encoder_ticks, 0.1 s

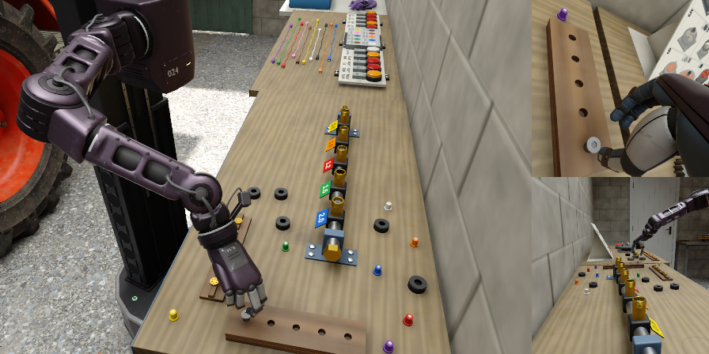R joints 96 64 -122 85 57 -42 67, 554 -408 922, 0 0 -100, 91 -41 0, 29, tips 13 19 104, 20 60 105, 6 60 105, -8 34 55, -17 33 50. Torso joints 700. Base. Camera 784 -764 1495, -38 71 -60, 88 48 0
3145,2774,657,3018,2698,1569,2815,29,13,19,104,20,60,105,6,60,105,-8,34,55,-17,33,50,700,0,0,2048

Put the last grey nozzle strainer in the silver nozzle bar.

3130,2772,657,3012,2687,1581,2826,28,13,20,104,20,60,105,6,59,105,-8,34,55,-17,33,50,700,0,0,2048
